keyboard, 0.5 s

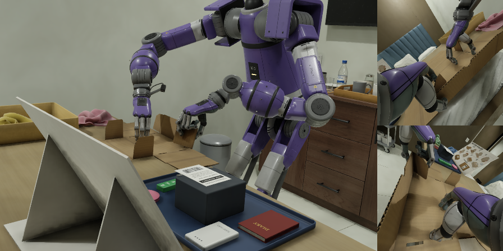R -141 400 1385, 0 100 -1, 10 0 -99, 66, tips 15 5 124, 21 87 126, 4 86 125, -12 88 122. L 15 369 1303, -21 98 -7, 93 22 31, 21, tips 16 -21 120, 16 -72 120, 6 -44 71, -10 -40 63. Base. Camera 417, 1 25 97, 100 -4 0

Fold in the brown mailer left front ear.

R> x16 thumb -1 -4 0 index 0 2 0 middle 0 1 0 L> a6 f3 w8 q2 x21 thumb 1 -4 -1 index 1 3 -1 middle 0 0 -5 ring 0 -1 -6
